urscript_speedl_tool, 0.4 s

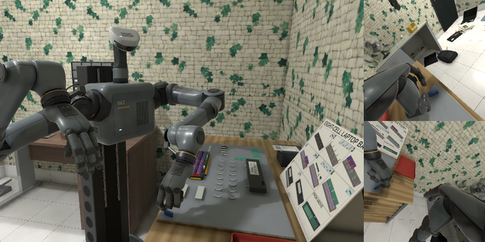R -239 224 557, 0 100 -1, 78 0 -62, 96, tips 17 -13 122, 29 106 123, 6 107 125, -18 107 121. L -26 415 662, 0 100 0, 43 0 90, 7, tips 17 -30 107, 25 -63 109, 6 -44 75, -13 -40 66. Base. Camera 461, 0 22 98, 100 -2 0

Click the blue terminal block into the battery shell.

speedl(in_tool([0.000, 0.000, 0.000, 0.00, 0.00, 0.00]), a=5) # right
rq_move(0) # right
set_thumb([0.000, 0.000, 0.000]) # right
set_index([0.000, 0.000, 0.000]) # right
set_middle([0.000, 0.000, 0.000]) # right
set_ring([0.000, 0.000, 0.000]) # right
speedl(in_tool([0.016, 0.001, 0.034, 0.00, 0.00, -0.04]), a=5) # left
rq_move(239) # left
set_thumb([0.000, 0.000, 0.000]) # left
set_index([0.000, 0.000, 0.000]) # left
set_middle([0.000, 0.000, 0.000]) # left
set_ring([0.000, 0.000, 0.000]) # left
set_base([0.000, 0.000, 0.000])
